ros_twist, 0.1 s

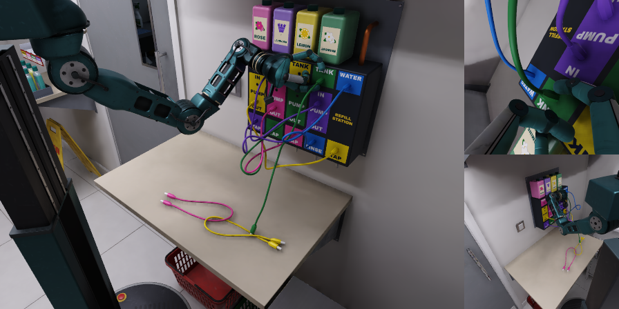R 714 15 1363, 91 -35 -23, 35 94 -1, 45, tips 0 29 106, 24 14 151, -31 18 145. Base. Camera 339 -815 1713, 12 82 -56, 99 -16 -2

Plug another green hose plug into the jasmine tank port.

twist: {linear: {x: 0.000, y: 0.000, z: 0.000}, angular: {x: 0.00, y: 0.00, z: 0.00}}
gripper: {position: 0.038}
thumb: {thumb_x: 0.000, thumb_y: 0.000, thumb_z: 0.000}
index: {index_x: 0.000, index_y: 0.000, index_z: 0.000}
middle: {middle_x: 0.056, middle_y: -0.029, middle_z: 0.008}
cmd_vel: {linear: {x: 0.000, y: 0.000}, angular: {z: 0.00}}
